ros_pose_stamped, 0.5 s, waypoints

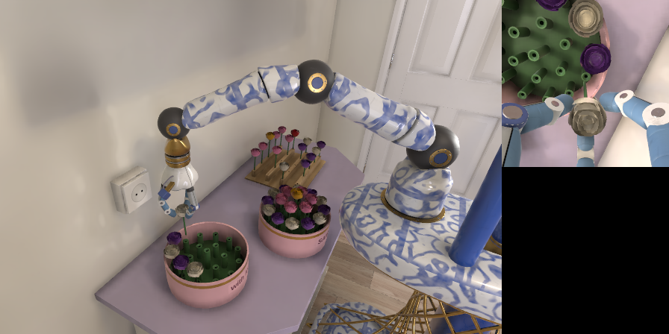R 581 326 182, 0 0 -100, 98 -18 0, 30, tips 0 -22 146, 21 12 146, -20 12 146. Base. Camera 96 815 725, 43 -74 -52, -86 -51 3
pose: {position: {x: 0.5814, y: 0.3263, z: 0.1816}, orientation: {x: -0.769, y: -0.640, z: 0.000, w: 0.002}}
gripper: {position: 0.0305}
thumb: {thumb_x: 0.0000, thumb_y: -0.0216, thumb_z: 0.1462}
index: {index_x: 0.0214, index_y: 0.0119, index_z: 0.1464}
middle: {middle_x: -0.0203, middle_y: 0.0121, middle_z: 0.1464}
base: {forward: 0.0000, left: 0.0000, turn_left: 0.000}

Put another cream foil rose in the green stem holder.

pose: {position: {x: 0.5831, y: 0.3266, z: 0.1235}, orientation: {x: -0.769, y: -0.640, z: -0.001, w: 0.002}}
gripper: {position: 0.0152}
thumb: {thumb_x: 0.0000, thumb_y: -0.0190, thumb_z: 0.1452}
index: {index_x: 0.0185, index_y: 0.0104, index_z: 0.1449}
middle: {middle_x: -0.0183, middle_y: 0.0101, middle_z: 0.1453}
